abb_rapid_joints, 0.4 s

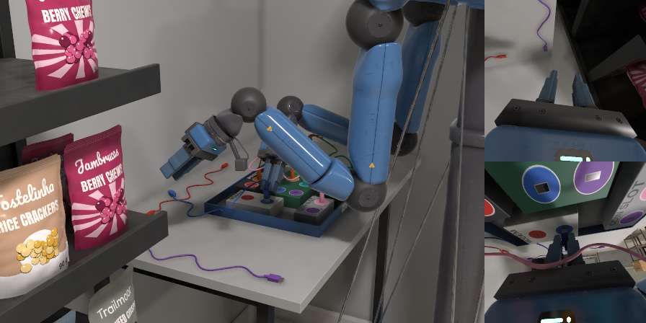R joints -32 0 113 30 -92 -51, 371 97 874, 0 59 -81, -100 0 0, 14. L joints 29 -6 140 0 -86 -34, 449 418 1010, 66 36 -66, -7 90 42, 32. Torso joints 663. Base. Camera -293 1459 1468, 45 -83 -33, -88 -48 -1
T_ROB_R: MoveAbsJ [-32.0,0.1,113.1,29.9,-92.1,-51.2], vmax, fine, tool0;
T_ROB_R: g_MoveTo 13.9;
T_ROB_L: MoveAbsJ [28.8,-5.8,140.0,0.3,-85.6,-34.4], vmax, fine, tool0;
T_ROB_L: g_MoveTo 31.6;
Set_torso [662.7];
Set_base [0.0,0.0,0.0];

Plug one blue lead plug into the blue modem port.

T_ROB_R: MoveAbsJ [-32.1,-0.1,112.5,29.3,-91.7,-51.4], vmax, fine, tool0;
T_ROB_R: g_MoveTo 0.0;
T_ROB_L: MoveAbsJ [28.7,-5.7,139.9,0.2,-85.6,-34.4], vmax, fine, tool0;
Set_base [-0.1,0.1,0.0];
